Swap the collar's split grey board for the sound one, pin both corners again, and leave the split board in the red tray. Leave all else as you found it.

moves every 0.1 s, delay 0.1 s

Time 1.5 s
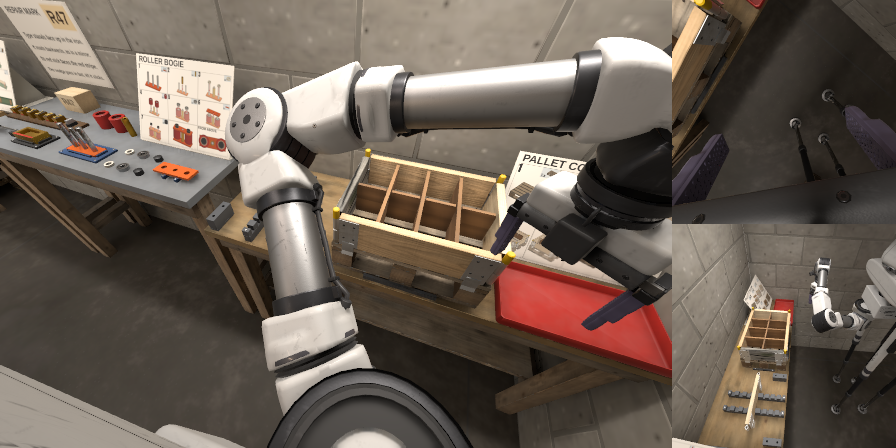C547 R561572289506600498548496413110e477540321

hold
B495501496
B482504488
B466507477
B454510470
B452511468
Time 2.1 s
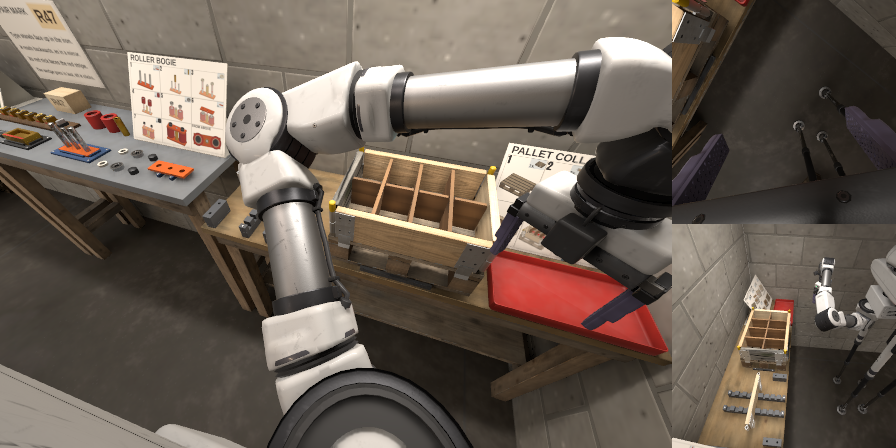C547 R561572289506600498548495413110e477540323

B460509473
B477505484
hold
hold
hold
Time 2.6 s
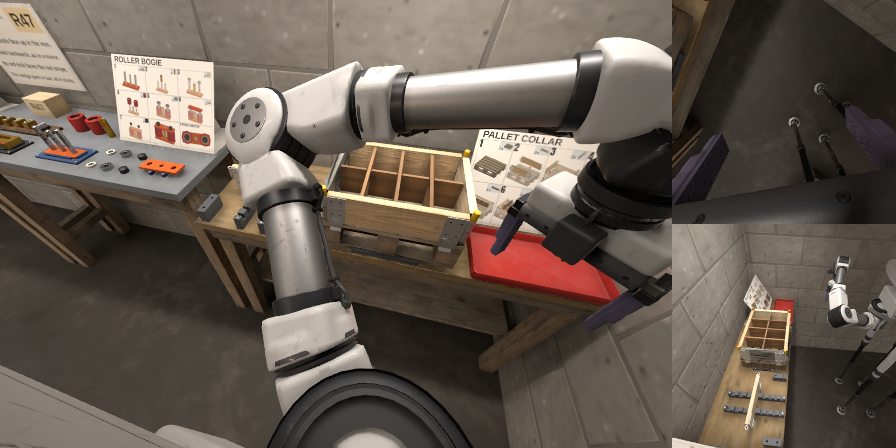C547 R561572289506600499548496413110e477540322

hold
hold
hold
R499501502500500500460
R494502507502498499460
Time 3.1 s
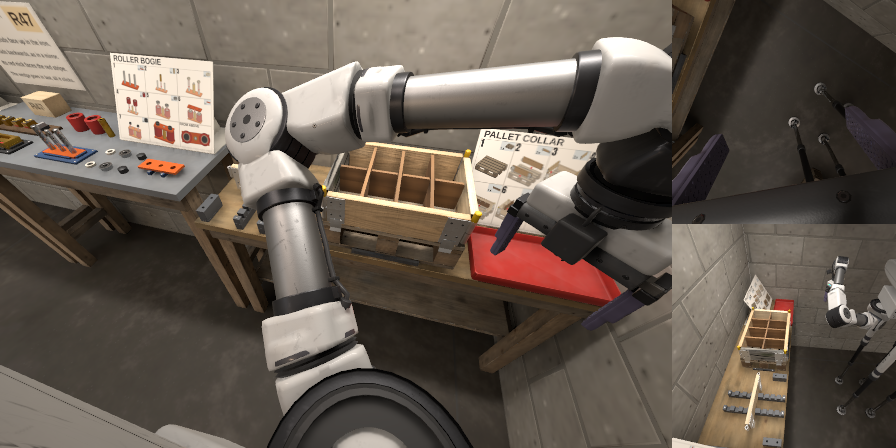C547 R561572289506600498548496413110e477540321

R487504516504496497460
R478507529507493495500
R470510539509491494460
R466512544510489493460e443519478
R464512546511489492464e439515468
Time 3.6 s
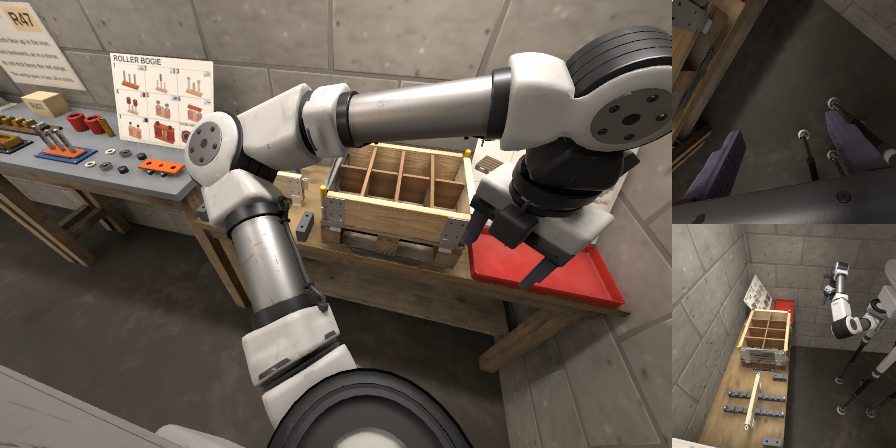C547 R552576302513599509557501418070e464546319

R463512547512489492500
R463511547512489492500
R464512547511488492500
R464512547511488493500
R463511547512488493500
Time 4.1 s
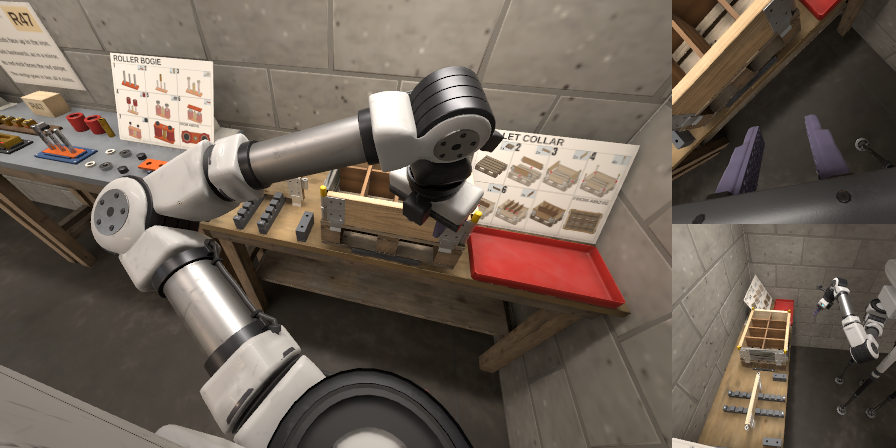C547 R533582325522592531573505432040e438558304

R463510547512489492500
R463511547512489492500
R463511547511489492500
R463510547511488492500
R463510547512488492500
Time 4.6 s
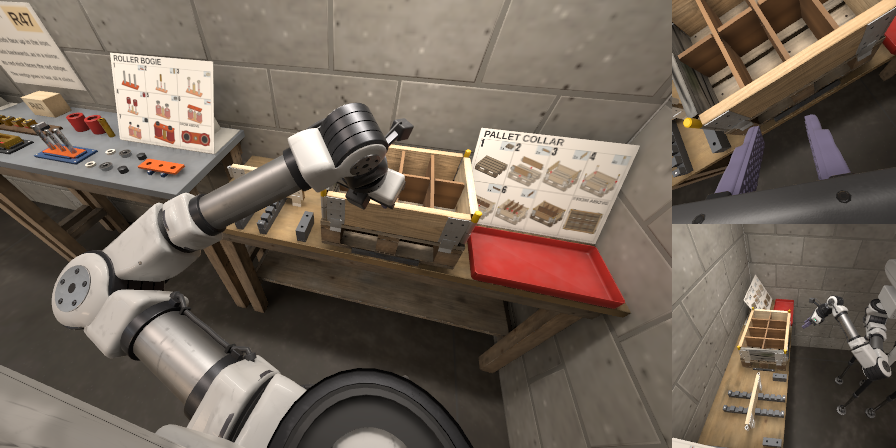C547 R515587349526581553585507448040e424576289

R463510547512488492500
R463510547512489492500
R463510546511489492500
R464509544511489493500
R471507535509491494500
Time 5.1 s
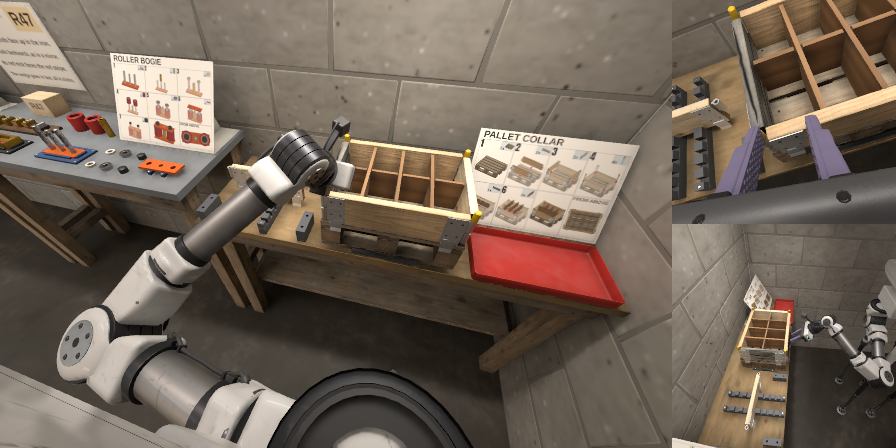C547 R496593372523566572594502467040e420593278

R480505525506494496500
R491503513503497498500
hold
R500500501
hold
hold
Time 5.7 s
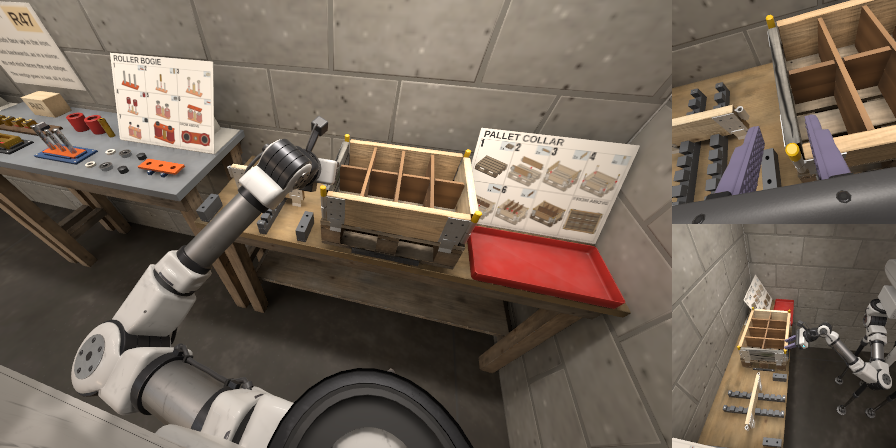C547 R489594381521559578597500474040e421600276

R501509501501500500491
R501518502
R501525503
R501526503500499499500
R500524502
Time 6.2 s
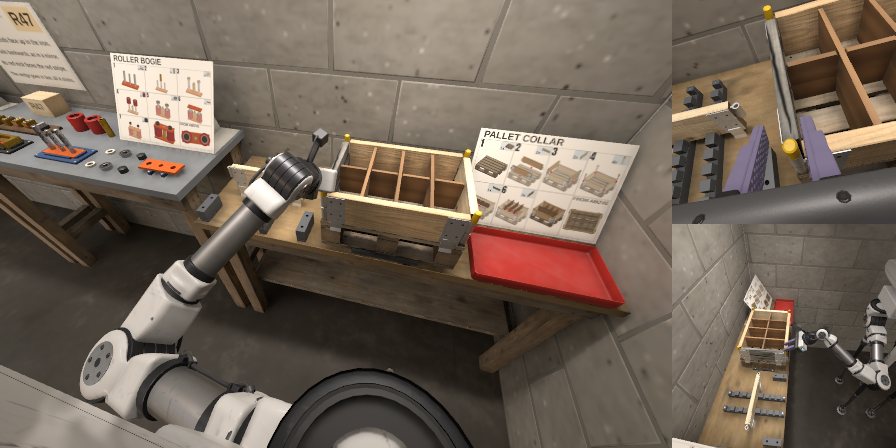C547 R489602382520559578597500474031e421604275

R500518501
R500509500
hold
hold
R500500500500500500469
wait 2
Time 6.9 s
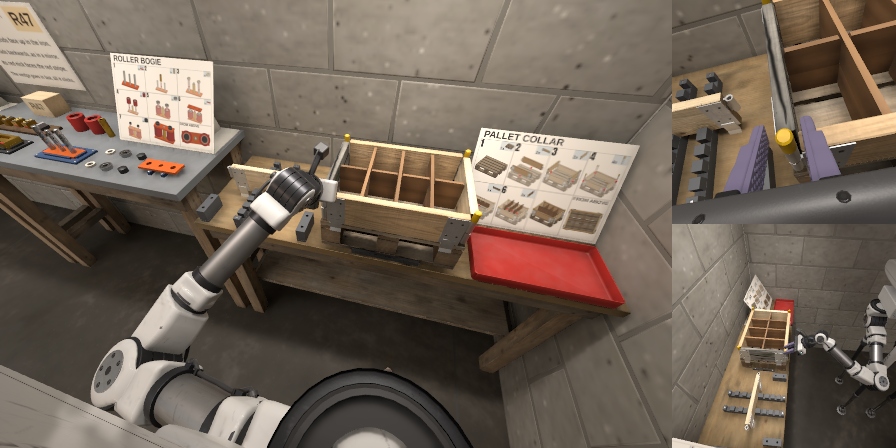C547 R489608382520558579597500475031e423610273

hold
hold
hold
R500499500
R500493500
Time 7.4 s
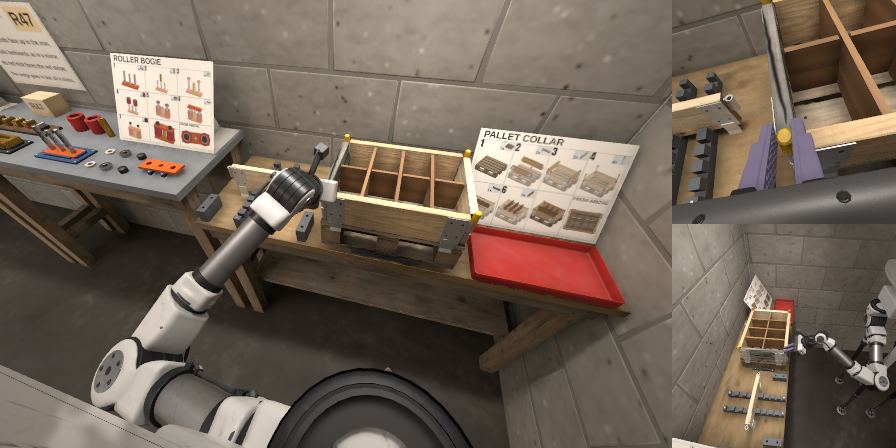C547 R489608382520558579597500475015e423610273

R499484500
R499470500
R500459500
R500451500500500501500
R500448502
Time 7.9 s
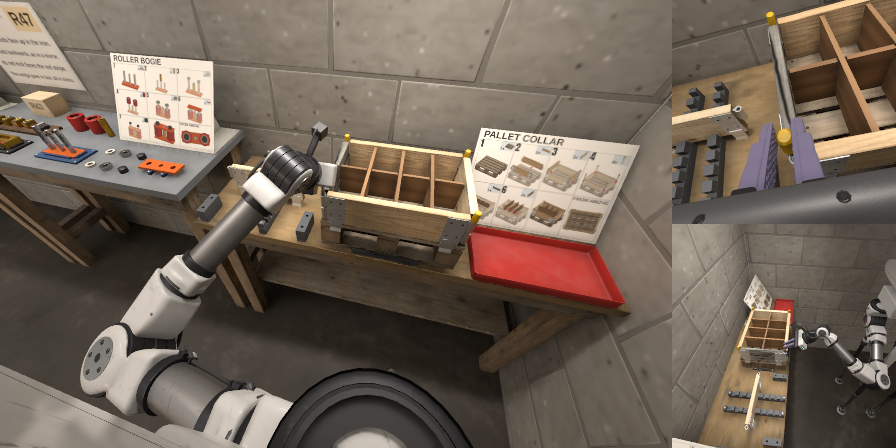C547 R489595382520559578597499475015e422603276

R495454511
R489466521
R484491531
R482514534
R486537526
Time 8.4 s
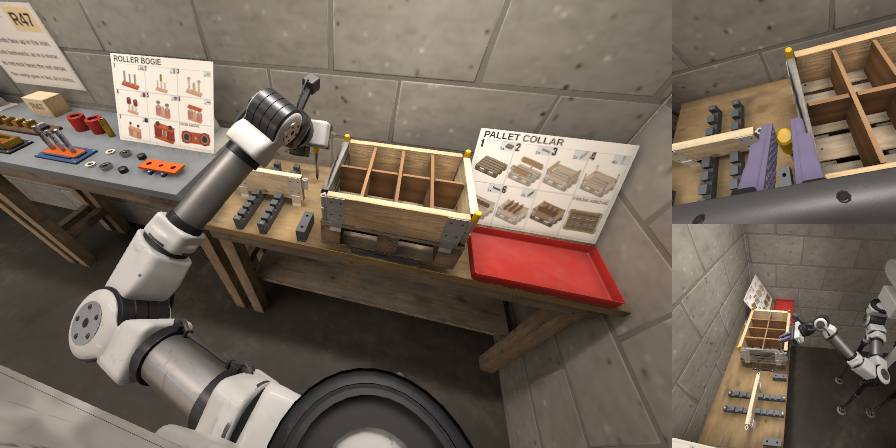C547 R484580391520559578597500475015e422590284

R492549515
R498554505
R499551501
R500540499
R500528499
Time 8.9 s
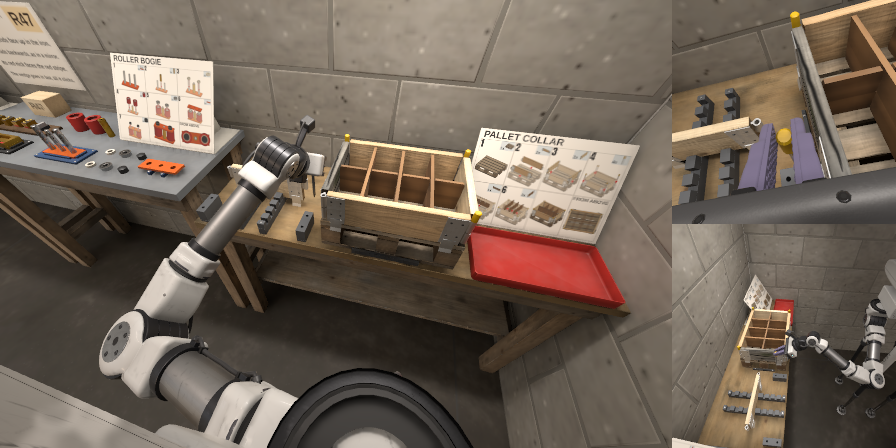C547 R481603397520559578597500475015e424604281

R500515500
hold
hold
hold
R495506501
R489513503
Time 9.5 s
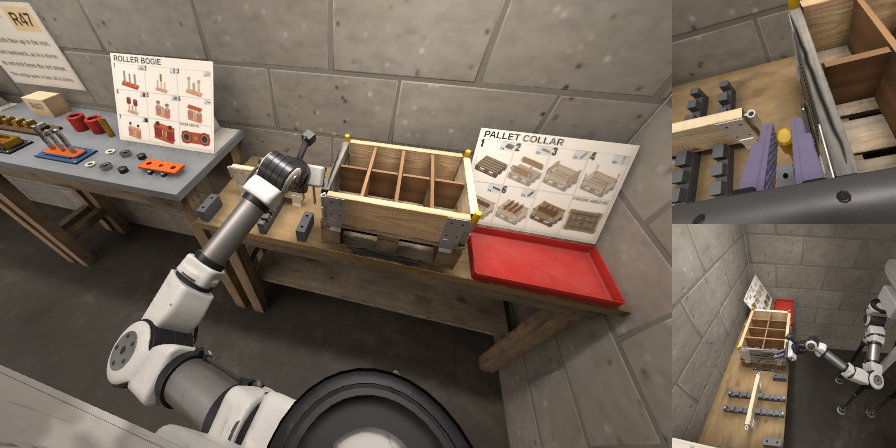C547 R481609397520559578597500475015e425609279

R483521505
R482524505501500499500
R487525503
R494523501
R498519500
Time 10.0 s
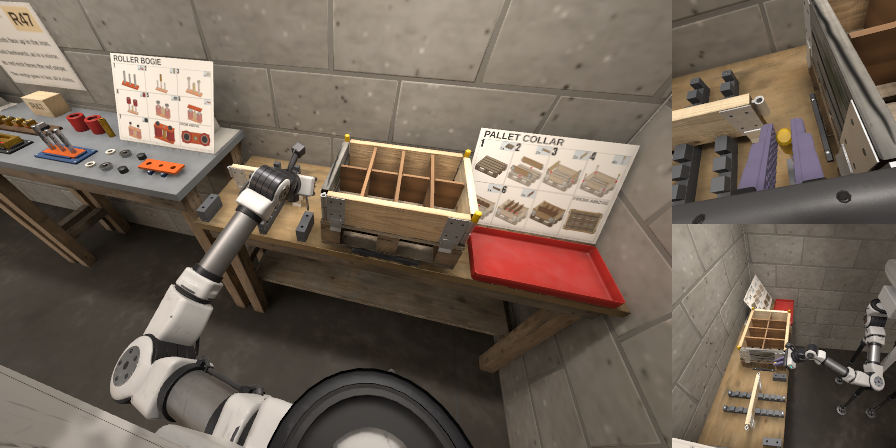C547 R475619398521558579597499475015e426614275

R500518500
R500520500
R500523500
R500521500
R500515500
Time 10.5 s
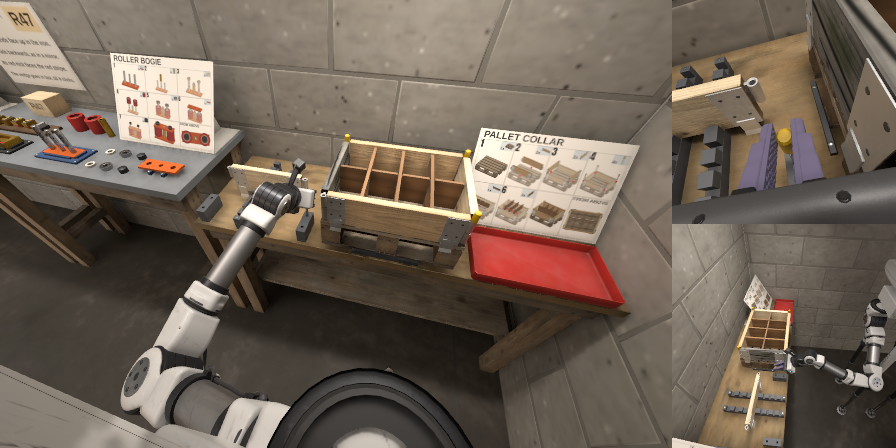C547 R474629398520558579597500475015e428620272

R500508499
hold
hold
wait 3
R501499501
hold
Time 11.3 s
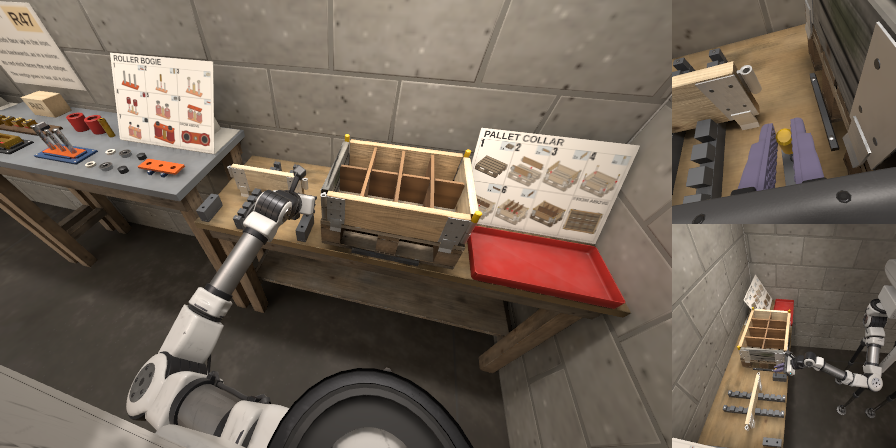C547 R474633398520558579597500475015e428623271

hold
hold
R500500500500500500510
hold
hold
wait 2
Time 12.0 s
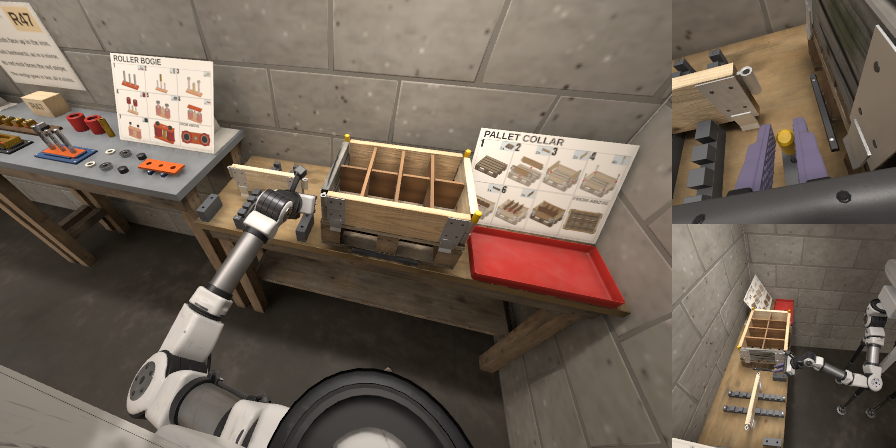C547 R474633399520558579597500475024e428622271

hold
R500495500500500500515
R500485500e495489503
R500470500
R500456499
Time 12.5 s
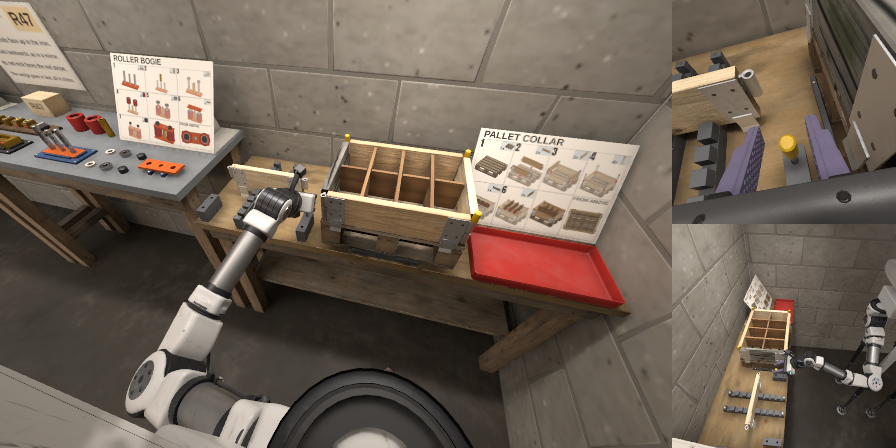C547 R474631399520558579597500475040e428621272

R500445500
R501441500
R504443506
R511451517
R519465531
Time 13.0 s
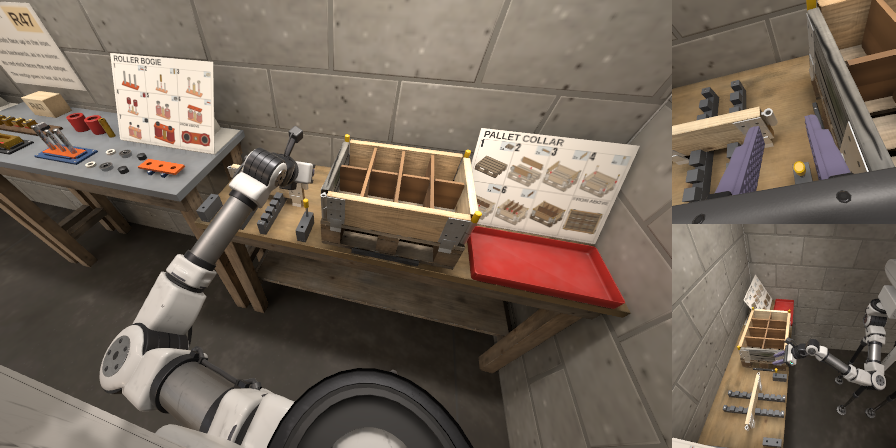C547 R475605399520558579597500475040e424606279

R527483543501500500500
R531495550502500499500
R532500552
R532500552502500500500
R532500552502500500500
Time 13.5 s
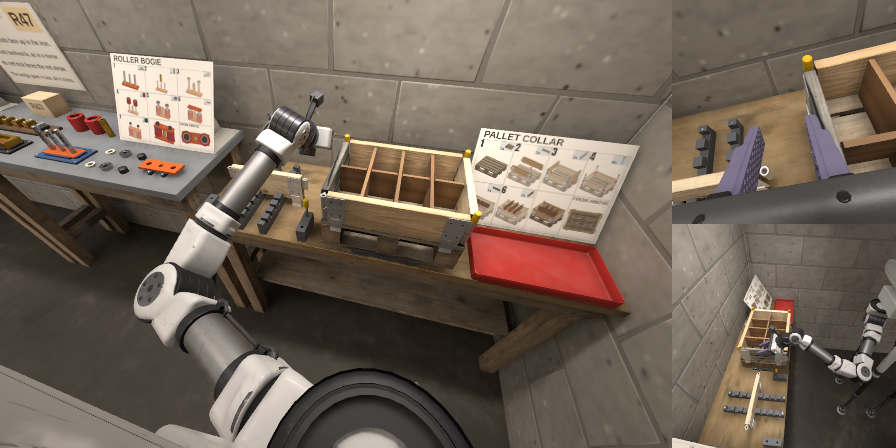C547 R488596419521557579597499475040e434596300

R532501552502500500500
R531501551502500500500
R527500545502500500500
R520500534
R512500521
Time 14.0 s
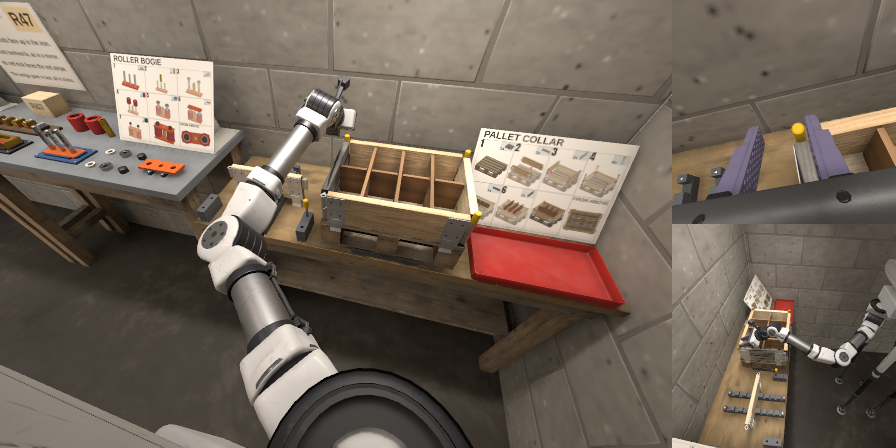C547 R503596444522556580597500474040e454589318

R505501509501499500500
hold
R499501500501500500500
hold
hold
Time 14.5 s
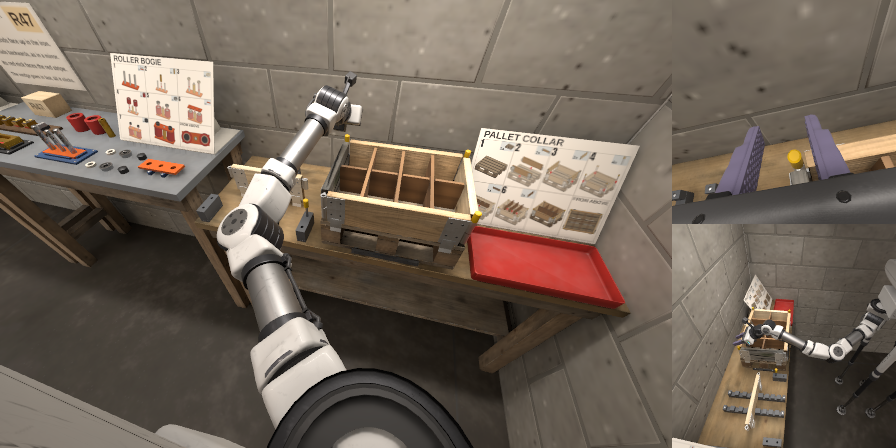C547 R507596450521555581597500475040e459587322

hold
hold
hold
R500501500
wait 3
R500509500500500500491
R500517499
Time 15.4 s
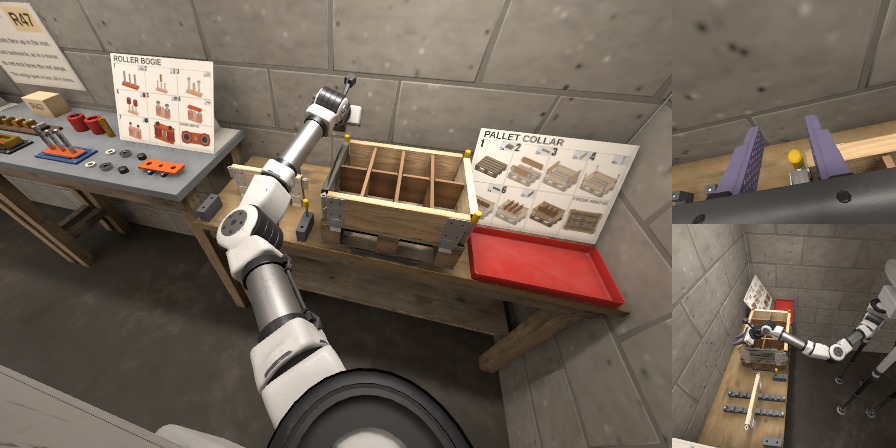C547 R507596450521554581597500475040e459588322

R501525499
R501525499500501500500
R501523500
R500517500
R501510500
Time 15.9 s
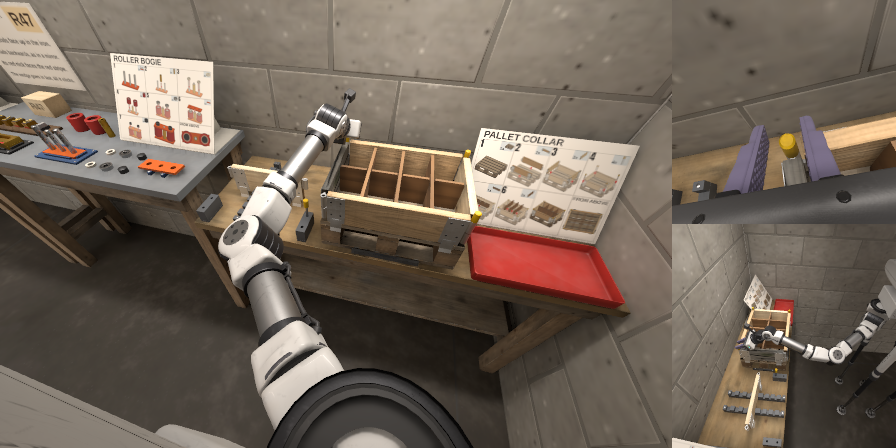C547 R507607449522555581597500474031e458593320

hold
hold
R500499500500500500469
hold
hold
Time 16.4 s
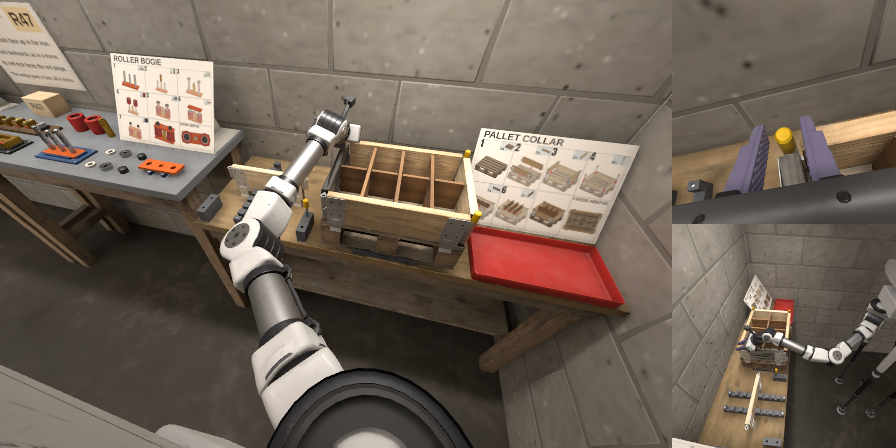C547 R507609449522554581597500474030e458595320

hold
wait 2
R500499500
R500492500
R500481500
R500466500
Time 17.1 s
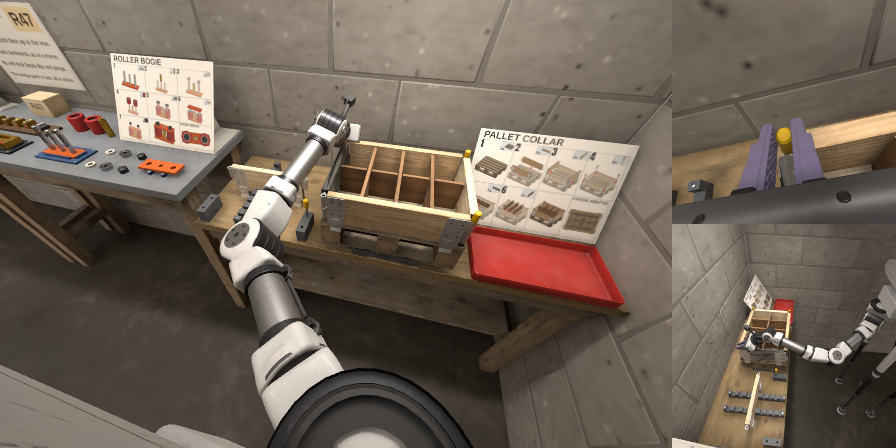C547 R507608449522555581597500474015e458594320

R500454500
R500444499
R499442497
R494448487
R488459474
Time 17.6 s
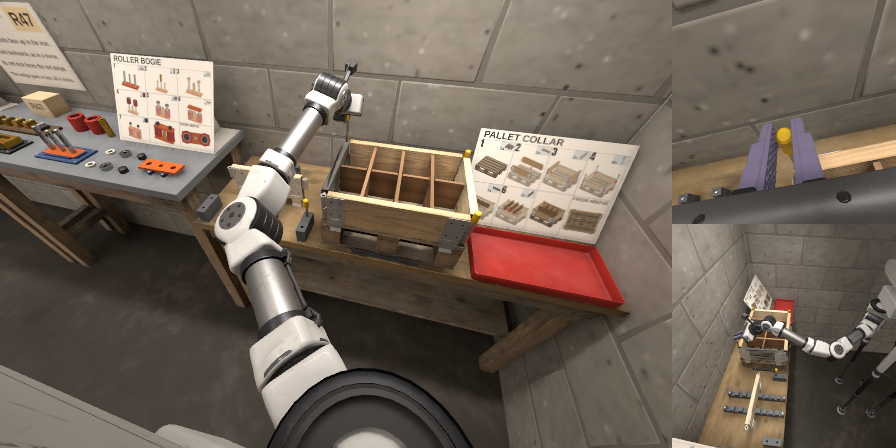C547 R507586449522555581596500474015e459582322

R481478459
R478494449
R476504445
R476506444
R476506444
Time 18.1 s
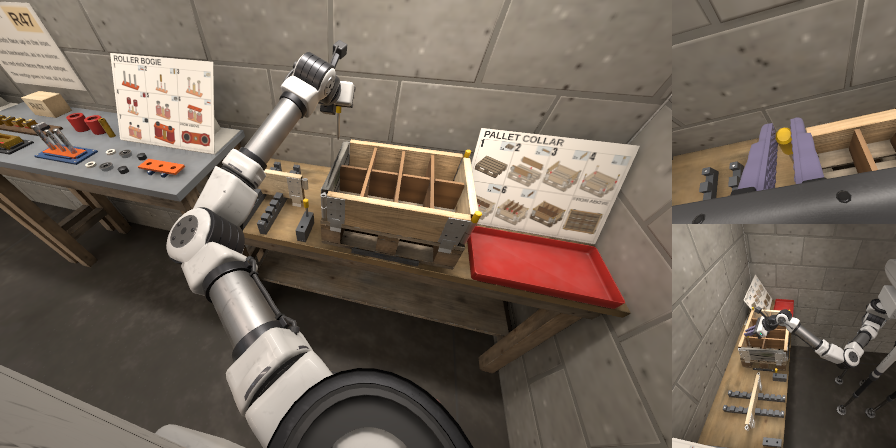C547 R498575429522554581597500474015e443582311

R476505444
R476505444
R476506444
R476511446e474516453
R478520449
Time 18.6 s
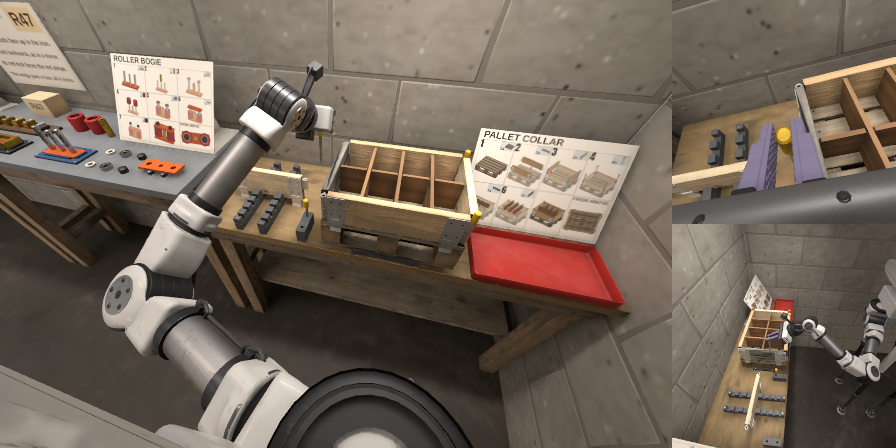C547 R486577402522554581597500474015e426590291

R483535461
R489548474
R495556488
R498556495
R500546499
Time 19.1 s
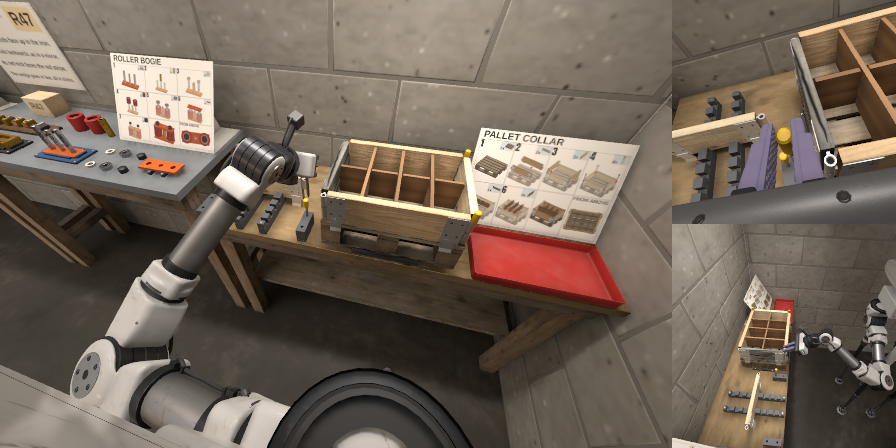C547 R478594385522554581597500474015e420606271

R500532500
R500516500
hold
hold
hold
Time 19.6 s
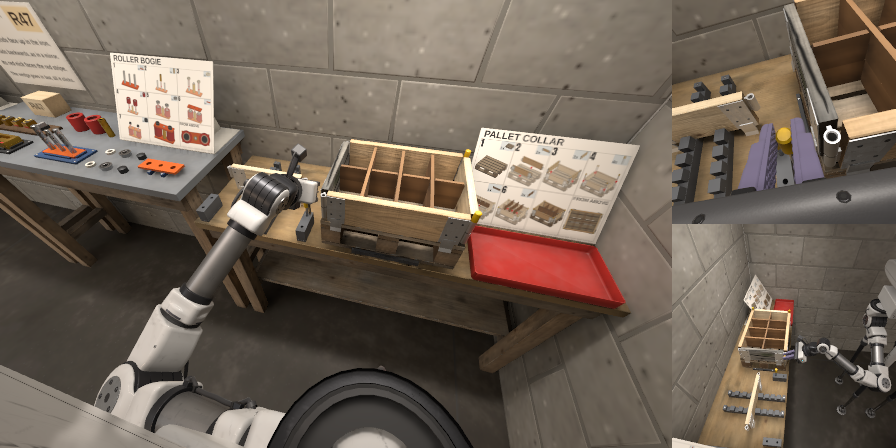C547 R478608384522554581597500474015e423615266

R500500500
R499501500
R494507501
R488513503
R483521505
R482525505
R487526504
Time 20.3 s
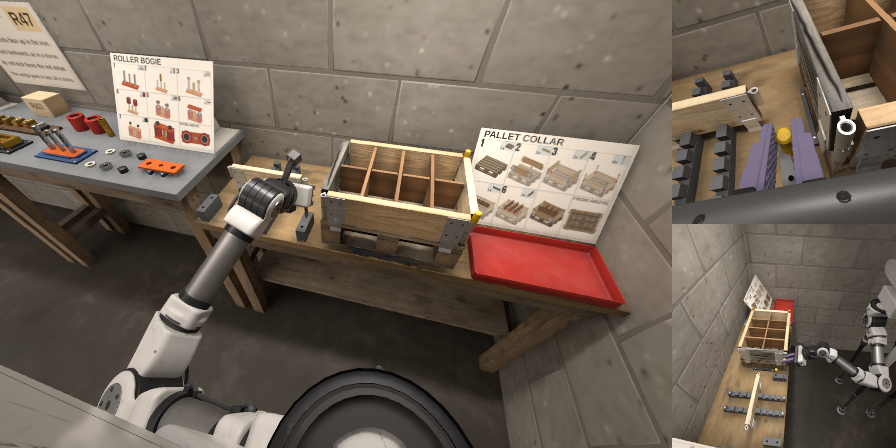C547 R474613385522554581596499474015e423618264

R494524502
R498520500
R500518500
R500519500
R500523500
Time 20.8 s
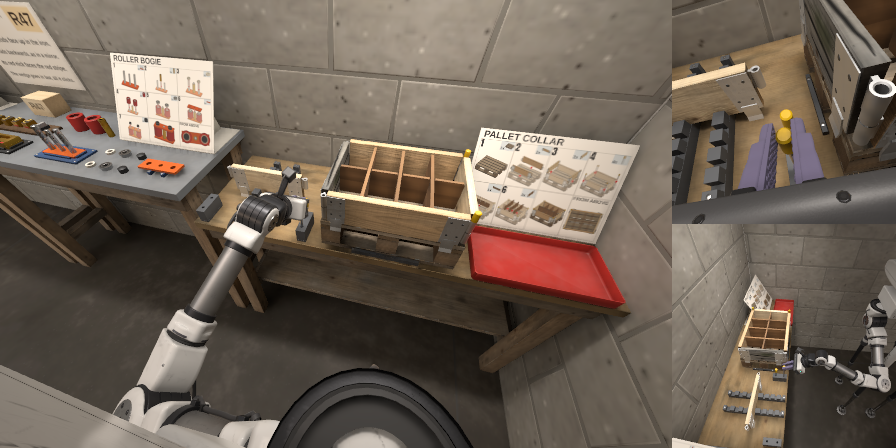C547 R471625386522554581596500474015e426624260

R500521500
R500516500
R500508500
hold
hold
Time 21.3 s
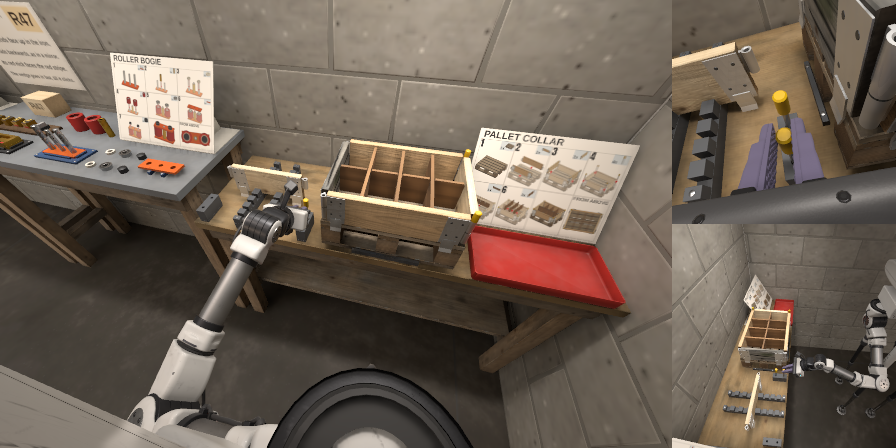C547 R471633386522554581596500474015e429629257

hold
R500500500501500500510
Re499498498
hold
hold
hold
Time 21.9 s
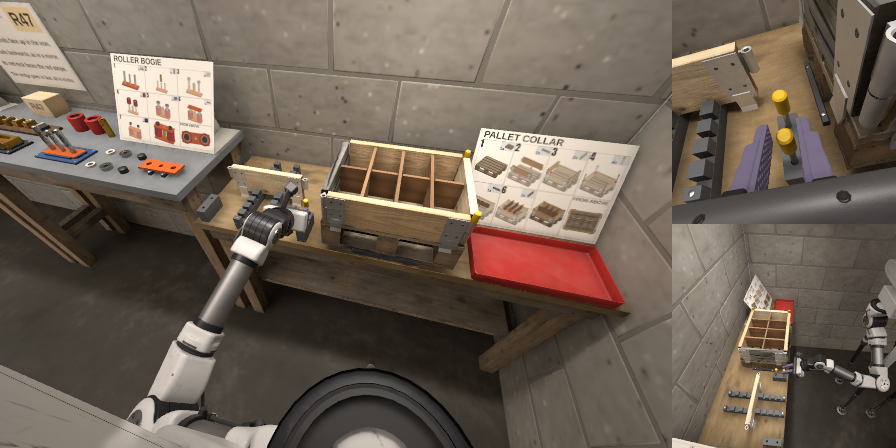C547 R471634386522554581596500474025e428629257

hold
R500495500500500500525
R500486500
R500473500
R500461499
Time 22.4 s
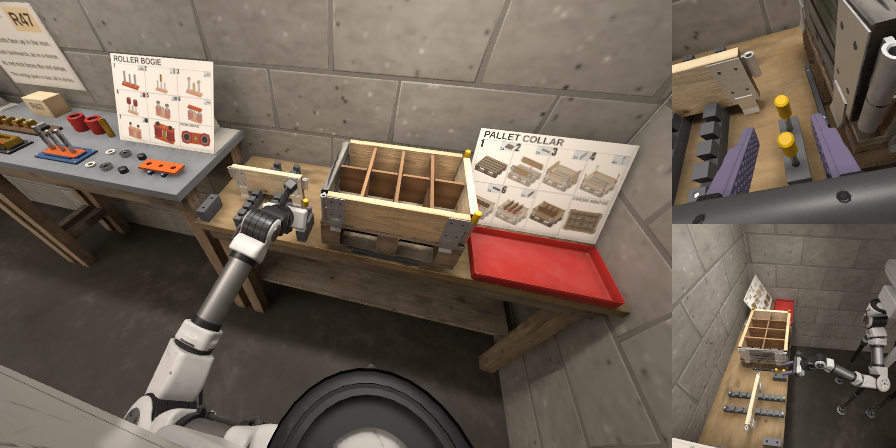C547 R471630386522554581596500474050e428627258

R500450499
R501445500
R505445500498500500500
R512449500496500501500
R524460499494500502500
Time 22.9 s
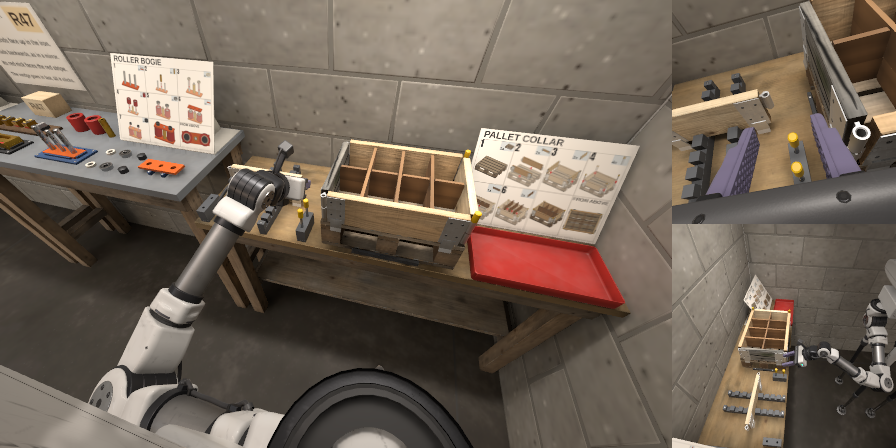C547 R472605386522555581597499474050e422614265

R538478499490500503500
R542493498489500503500
R535499499491500503500
R521501499494500502500
hold
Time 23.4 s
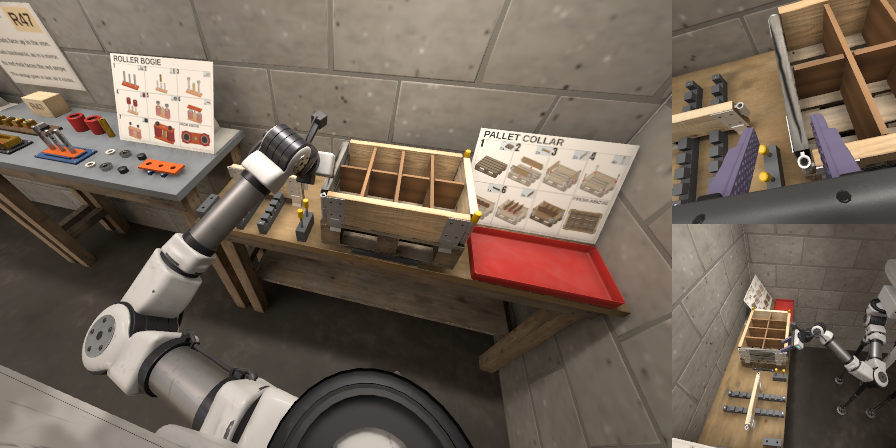C547 R489597385519567571597500474050e422598282

hold
hold
R500500500
R500501501500500500490
R502505507
R504510515499500500500
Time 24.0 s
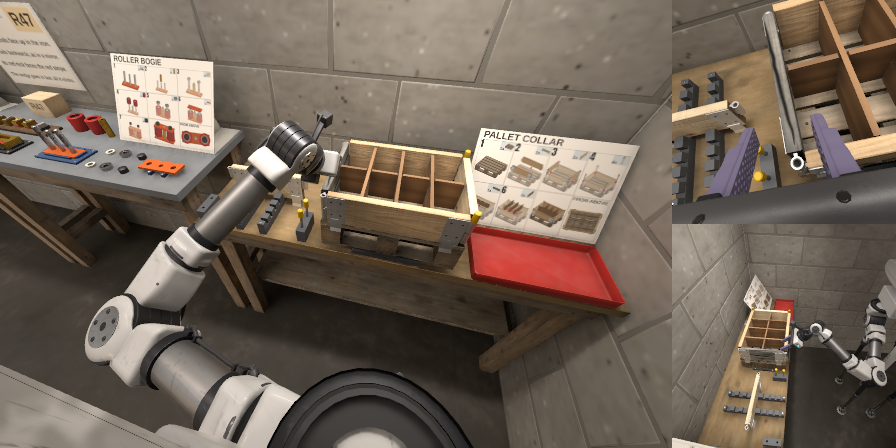C547 R490597386519568570597500474050e423596284

R507518526497499500500
R509525535496499501500
R510529540496499501500
R510528539497499501500
R508524531497500501500
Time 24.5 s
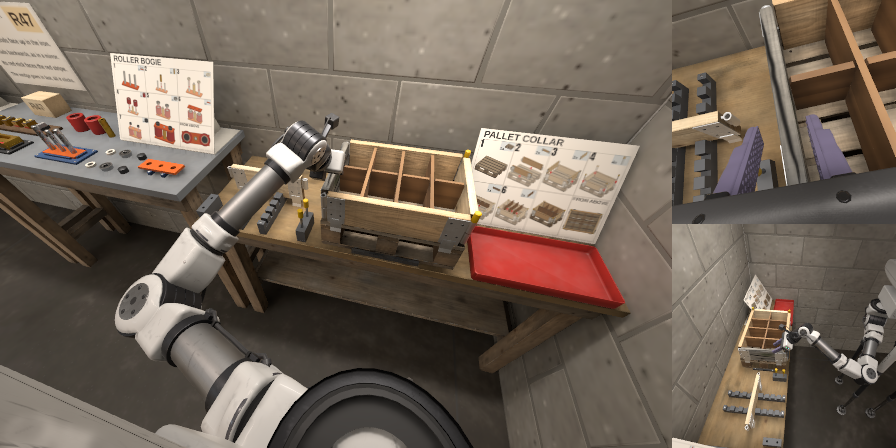C547 R493606399518572567597500475040e429596294

R506520522
R503516514
R502514508
R501508504
R500504501500499500500
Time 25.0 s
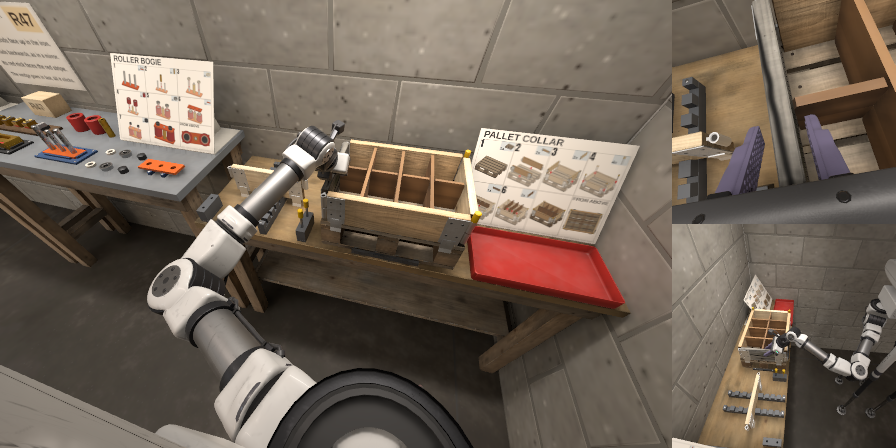C547 R496617409517574565597500475040e435598300

hold
R500500500500500500460
hold
hold
hold
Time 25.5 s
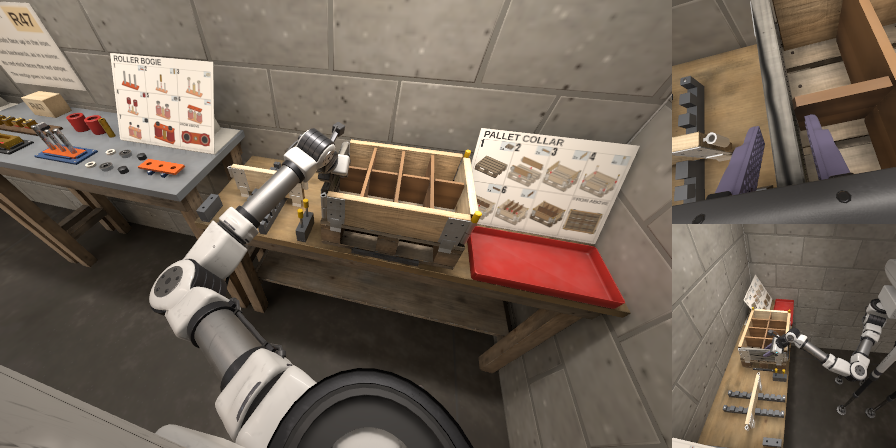C547 R496618410517574565597500475037e435599300

hold
hold
R500499500
R499492500
R499483500
R498470501
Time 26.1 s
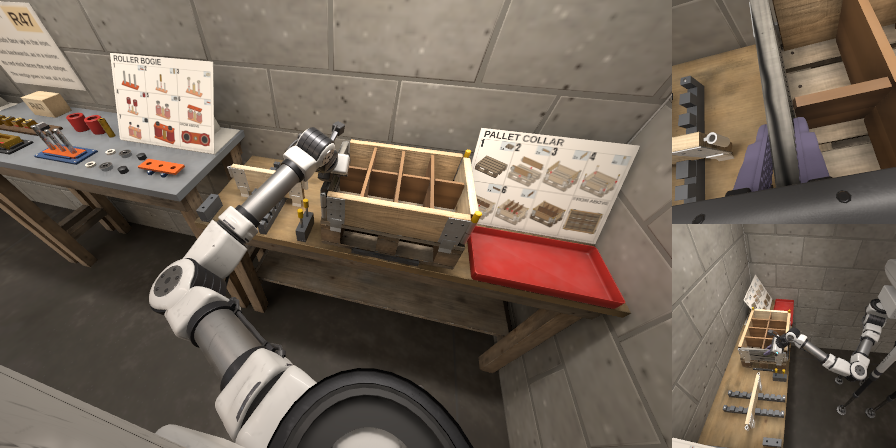C547 R496616409517575564597500475020e435599300

R499460500
R498450500
R498442500
R497438500
R500438499
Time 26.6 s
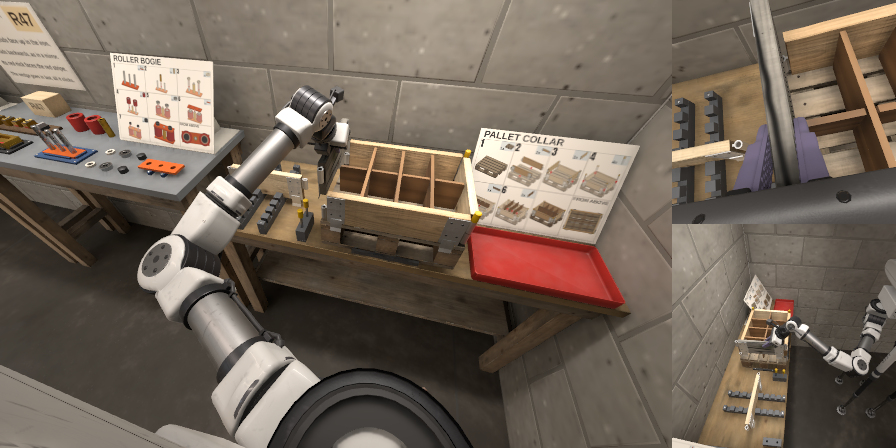C547 R495594410517575564597500475020e436587304

R510443496502504501500
R522451491502508501500
R538470485503514502500
R550487481503518502500
R557499478503520502500
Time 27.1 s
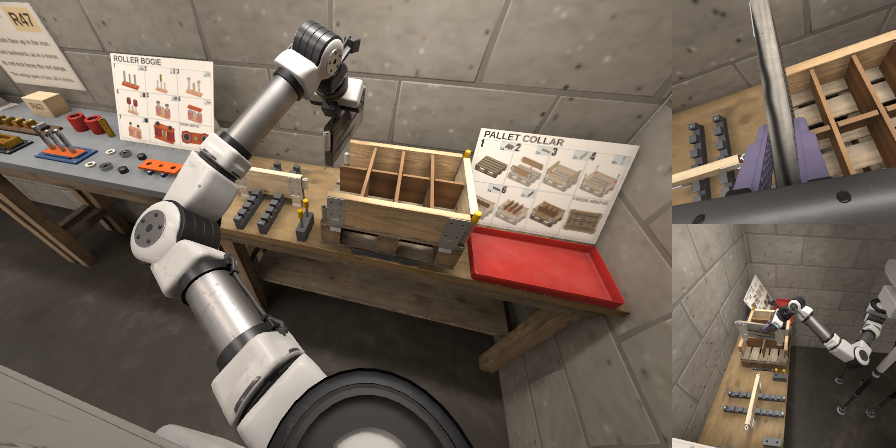C547 R505572406524574563593502462020e439572308

R557501477502521502500
R556501476502521502500
R556501476503521502500
R557501476503520502500
R558501475503520502500
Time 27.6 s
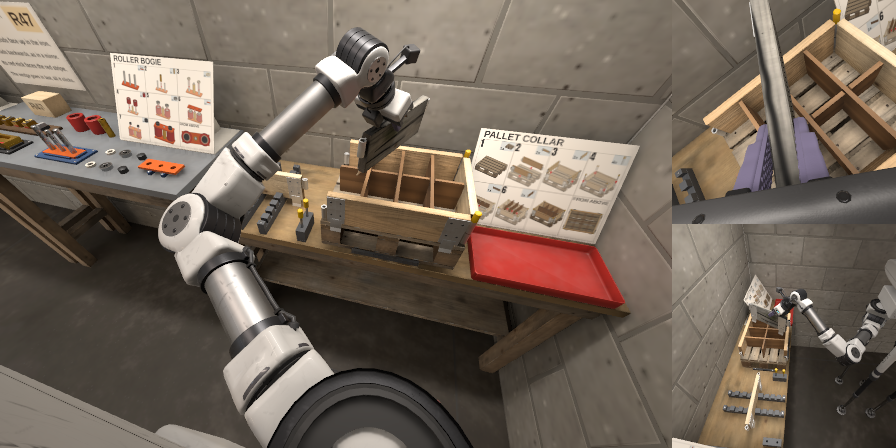C547 R534573394543573554573508432020e445574313

R558500475504520502500
R557501474504519502500
R556501474504519502500e528502517
R557501474504518502500
R557501474505518501500
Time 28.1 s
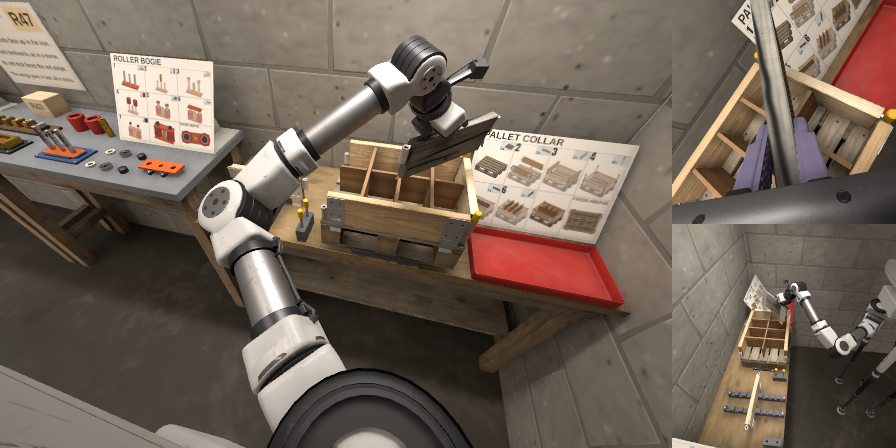C547 R563574381555572541546515412020e457574321

R556500474505517501500
R555500473505517501500
R556499473506516501500
R555500474506516500500
R555500474506515500500
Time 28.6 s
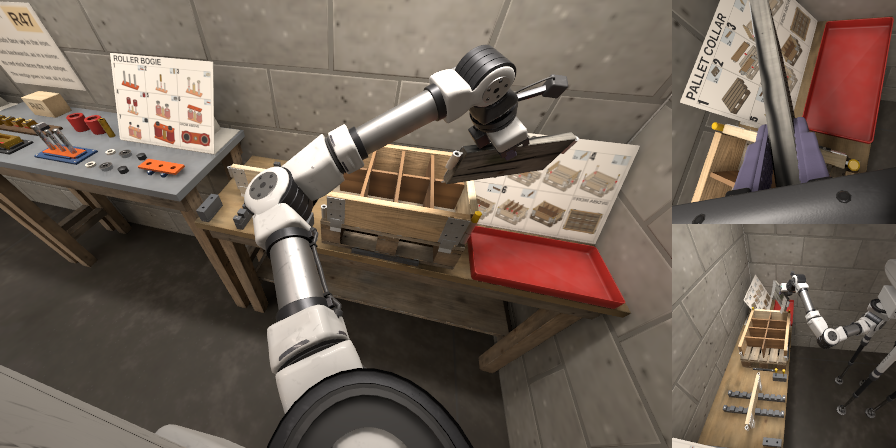C547 R591575368564571530518523404020e473573328

R555500473506515500500
R555500473507515500500e540500507
R554502473508514500500
R553507474508514499500
R551514476510513499500
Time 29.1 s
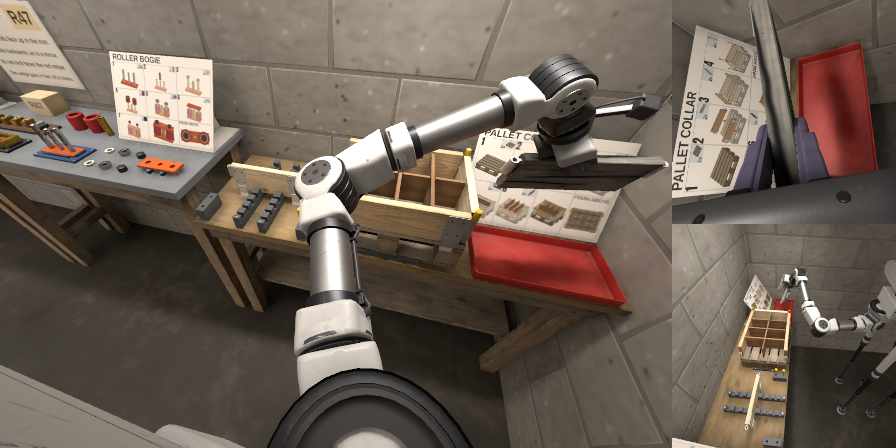C547 R619575355569569520493534406020e493570332

R546526479511512498500
R536539484513510498500
R526548490514507497500
R514554497514504497500
R506557501514502496500
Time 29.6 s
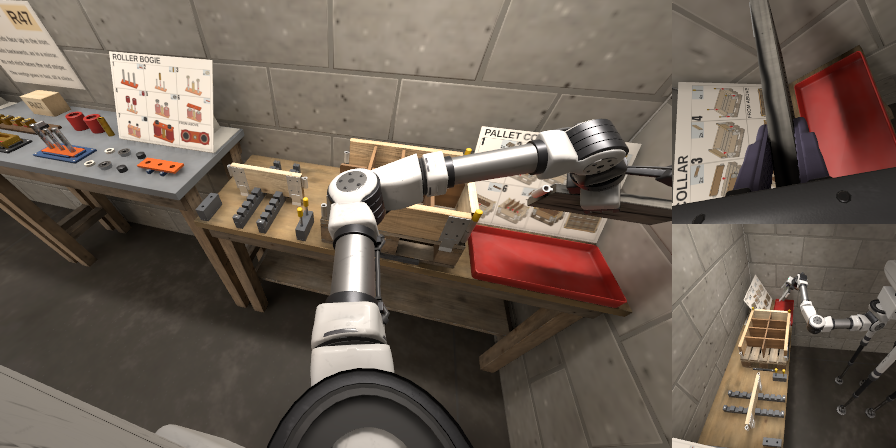C547 R638592347575563522479554418020e506577333

R500558503513500496500e490542496
R499558503513500496500
R500556503513500496500
R500554503513500496500
R500542502510500497500
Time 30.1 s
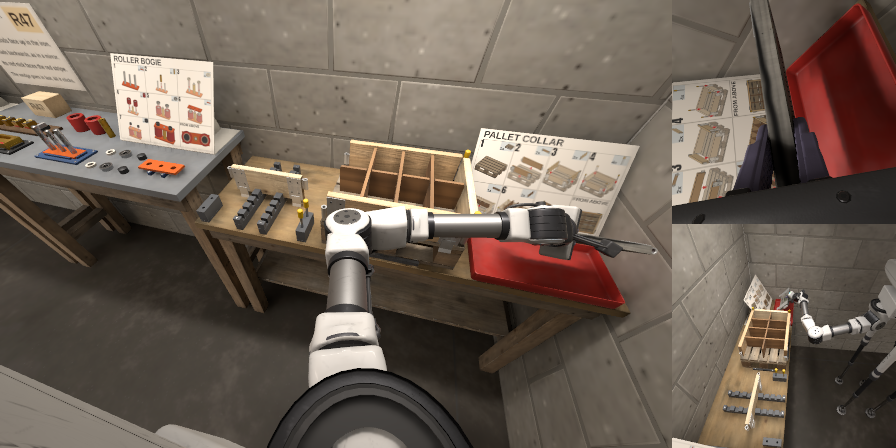C547 R639623348578552535482572433020e503598331

R499529501507500498500
R499514501
hold
hold
R499498500501500499500
hold
